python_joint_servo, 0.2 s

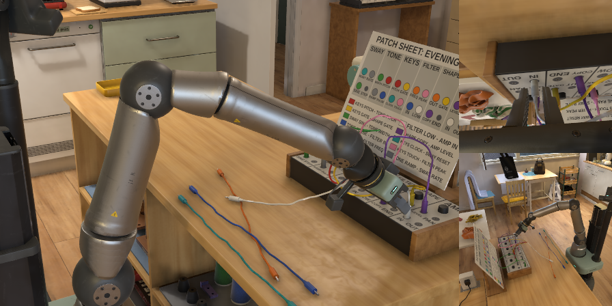R joints 12 10 -12 104 40 28 -52, 610 -176 94, 71 -1 -71, 1 100 0, 18. Torso joints 270. Base. Camera -234 -982 677, 45 80 -39, 87 -49 0
arm.servo_j([0.212, 0.181, -0.211, 1.822, 0.702, 0.496, -0.908])
arm.gripper.move(0.018)
torso.move(0.270)
base.move(0.000, 0.000, 0.000)

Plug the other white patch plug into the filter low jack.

arm.servo_j([0.158, 0.088, -0.248, 1.841, 0.531, 0.578, -0.706])
